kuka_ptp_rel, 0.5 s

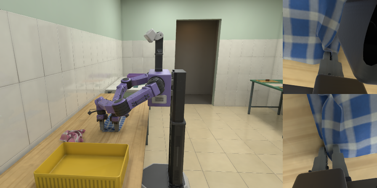R joints 81 -18 72 70 -65 -93 116, 365 175 14, 0 -7 -100, 1 -100 7, 13. L joints 66 46 97 102 -78 -100 -92, 479 174 22, 0 0 -100, -1 100 0, 2. Torso joints 733. Base. Camera 70 1448 616, 8 -97 -24, -100 -8 -1

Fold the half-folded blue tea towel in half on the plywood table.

R: PTP_REL {A1 -3.92, A2 -0.09, A3 3.59, A4 -1.48, A5 -2.25, A6 -6.73, A7 2.22}
R: GRIP(9.3)
L: PTP_REL {A1 -0.01, A2 -0.05, A3 -0.03, A4 -0.01, A5 -0.05, A6 0.00, A7 0.05}
L: GRIP(0.0)
